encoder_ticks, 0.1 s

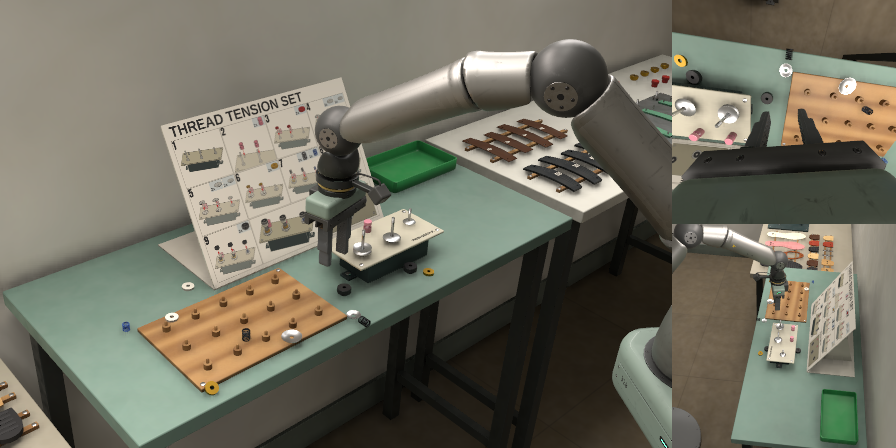R joints 16 41 -18 82 14 59 6, 567 -279 955, 0 0 -100, 68 73 0, 39. Torso joints 516. Base. Camera 745 866 1685, -13 -85 -50, -99 13 4
2231,2510,1842,2986,2202,2720,2113,39,516,0,0,2048

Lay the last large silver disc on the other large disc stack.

2181,2539,1841,2963,2212,2715,2196,39,516,0,0,2048
